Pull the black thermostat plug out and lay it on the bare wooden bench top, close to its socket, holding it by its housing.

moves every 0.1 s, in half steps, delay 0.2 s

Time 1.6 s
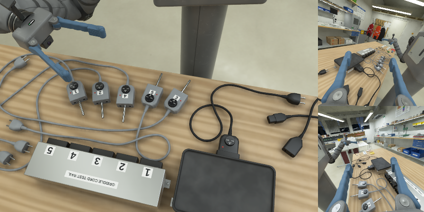C564 R449623343588507453453498412124e416672433 L592620333404507472471487595124e641668414

hold
R511504492505500503500
R525512481513500506500
R549522465524500512500
R567534452533502517500
R582540443538502522500
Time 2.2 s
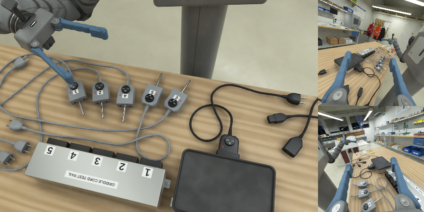C564 R453625341588512454454502411124e414671432 L592620333404507472471487595124e641668414

R589544440543504523500e438468425
R591544440543506525500e437462407
R593546441543508525500e441458393
R596548443543510525500e447454379
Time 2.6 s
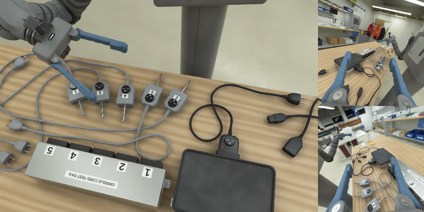C564 R466631331585532458452515414124e405666421 L592620333404507472471487595124e641668414

R596548443543514525462e460454365
R596548447539518524500
R593548453537520524500
R590546460532522523500
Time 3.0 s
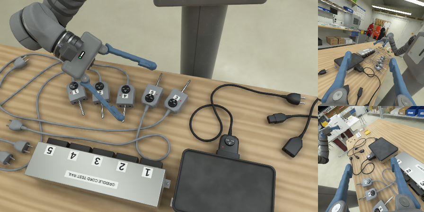C564 R482639322577552464444528422123e398659400 L592620333404507472471487595124e641668414

R585544465528524522500
R582542472524526520500
R579540478520528519500e555490387
R576538483516528520500e555484393
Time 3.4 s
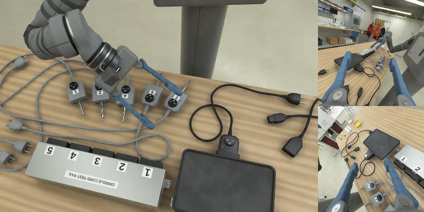C564 R496646317565567465432532435086e401655379 L592620333404507472471487595124e641668414

R575536487511530518500e549470396
R571536490509532517500e541452397
R570536494507532515500e530424393
R565536499505532515500e518378383
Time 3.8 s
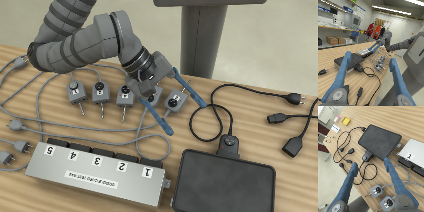C564 R508653314552576461419529449086e409651362 L592620333404507472471487595124e641668414

R561534502502530514500e519334373
R555534503502530514500e535306372
R551538503502532514500e568290375
R549540504500534514500e606296384
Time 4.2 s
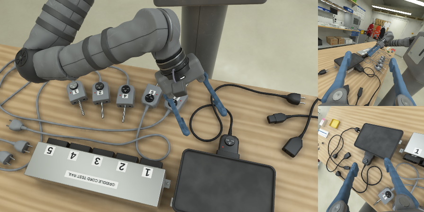C564 R519658314538580455409523465086e414629342 L592620333404507472471487595124e641668414

R548544506499538516500e647314399
R548548508497542519500e679348418
R546550510495544519500e697390440
R549550512493546519500e702428461
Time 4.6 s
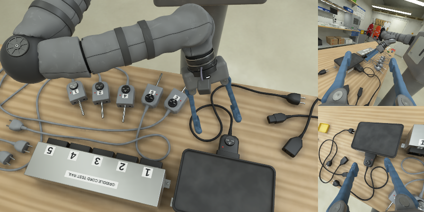C564 R527665315522583448403515483086e434600325 L592620333404507472471487595124e641668414

R545546515493546519500e696452480
R543542515493542517500e680466495
R535534514493536516500e651474506
R526528512492530512500e618484512
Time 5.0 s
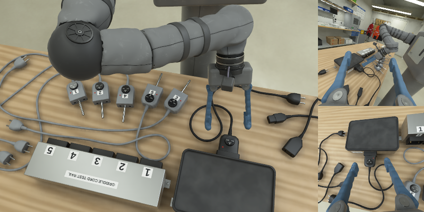C564 R535673317500582442400505508086e465590320 L592620333404507472471487595124e641668414

R517518507493522509500e581490512
Re546494508
hold
hold
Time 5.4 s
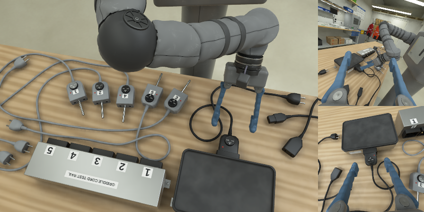C564 R538676319487579440402500522086e481587322 L592620333404507472471487595124e641668414

hold
hold
R498522486e500498500
R493542473e506496501
R491560461e508500501
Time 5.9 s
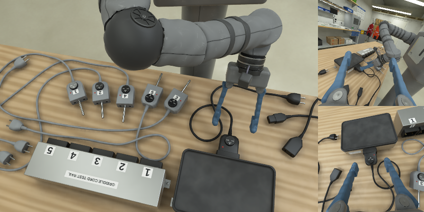C564 R538676319486579440402500522086e482587322 L592620333404507472471487595124e641668414

R489564459e502514500
R492558463e495524497
R493548469
R494536477
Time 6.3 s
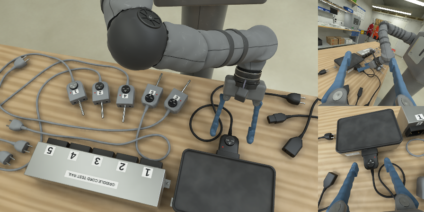C564 R537685313486579440403499522086e483588323 L592620333404507472471487595124e641668414

R495524485
R496514490
hold
hold
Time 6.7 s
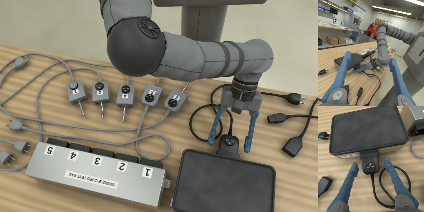C564 R536691309486579440402499522086e482592322 L592620333404507472471487595124e641668414

R500500500500500500460
R500500500500500500460
R500500500500500500460
R500500500500500500460
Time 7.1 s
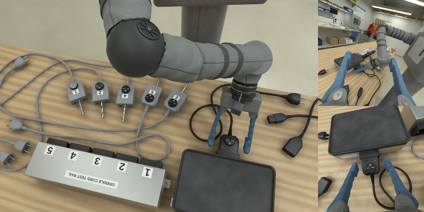C564 R536691309486579440402499522077e482592322 L592620333404507472471487595124e641668414

R498500500500500500460
R498500500500500500490
R498500500500500500490
R498500500500500500490
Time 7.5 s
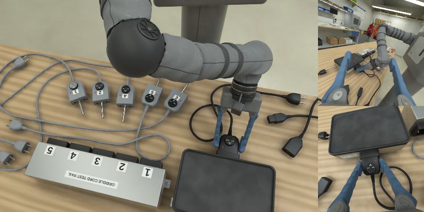C564 R536691309486579440402500522054e482592322 L592620333404507472471487595124e641668414

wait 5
R501500506
R502500514
R504500524
R506500534
R511500549
R513500565
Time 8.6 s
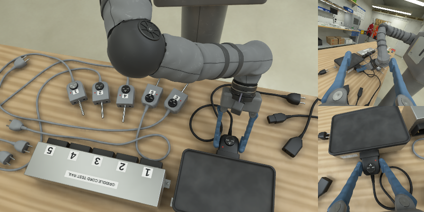C564 R536692309486578439402500522054e482592322 L592620333404507472471487595124e641668414

R517500576
R519498584
R519498588
R518498582
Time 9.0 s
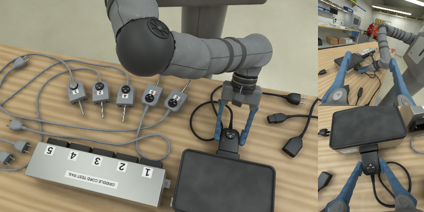C564 R538692317486578439402500522054e488593323 L592620333404507472471487595124e641668414

R514500556502502500500
R512500545
R507498529
hold
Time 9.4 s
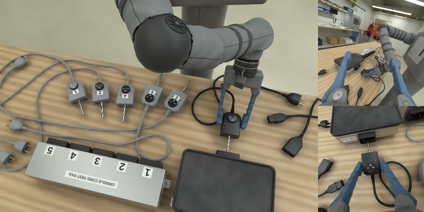C564 R541691328486579440402500522054e494594325 L592620333404507472471487595124e641668414

R501500506
hold
hold
hold
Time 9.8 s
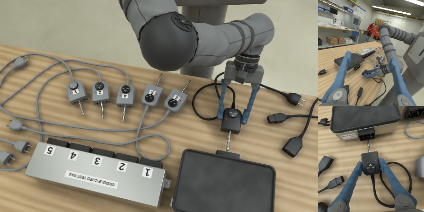C564 R541691330486579440403500522054e496594326 L592620333404507472471487595124e641668414

R510504500
R520508501
R529514501
R531516501
R524518500
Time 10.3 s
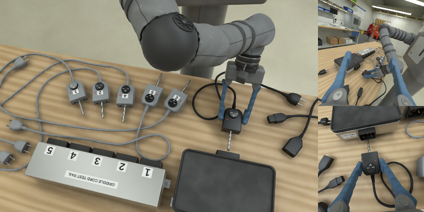C564 R542692330486579440403500522054e497595326 L592620333404507472471487595124e641668414

R516516499
R510514500
R504510501
hold
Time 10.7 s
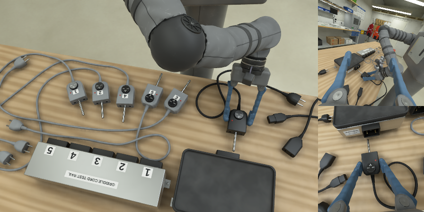C564 R546695330486579440403499522054e500598328 L592620333404507472471487595124e641668414

hold
R500502500
hold
hold
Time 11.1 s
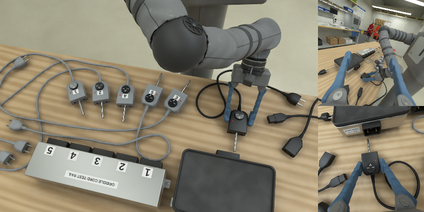C564 R547696330486579440402500522054e500598328 L592620333404507472471487595124e641668414

R500502500502500500524
hold
hold
hold
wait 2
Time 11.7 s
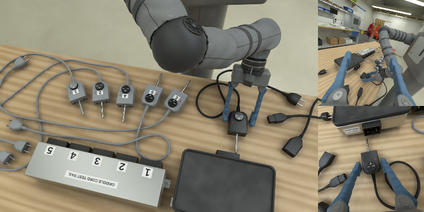C564 R547696330486579440402500522078e500598328 L592620333404507472471487595124e641668414

R500492500
R500478500
R500452502
R501426506
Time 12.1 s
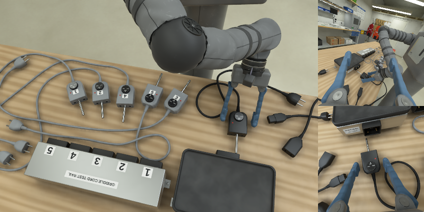C564 R547696330486579441402500522078e500598328 L592620333404507472471487595124e641668414

R501404508
R504392511
R502394512
R502406512
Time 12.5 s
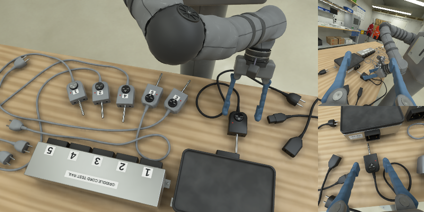C564 R547682332487579441402500522078e498588327 L592620333404507472471487595124e641668414

R502430510
hold
R501482504
hold
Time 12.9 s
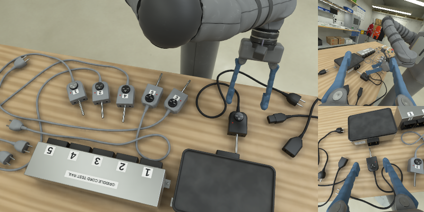C564 R547670333487579441402500522078e497580328 L592620333404507472471487595124e641668414

hold
hold
hold
hold
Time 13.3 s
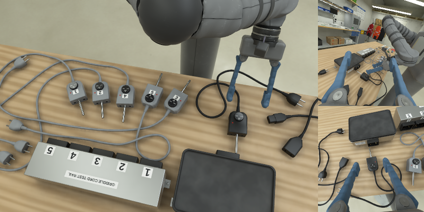C564 R547669334486579441402500522078e497578328 L592620333404507472471487595124e641668414

hold
hold
hold
hold
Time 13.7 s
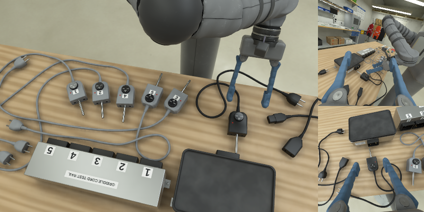C564 R547669333486579441402500522078e497578328 L592620333404507472471487595124e641668414

hold
hold
hold
hold
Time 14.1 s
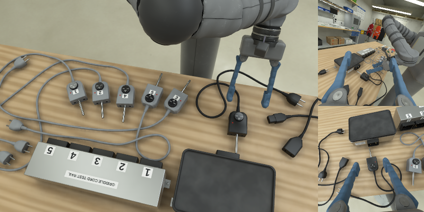C564 R547669333486579441402500522078e497578328 L592620333404507472471487595124e641668414

done
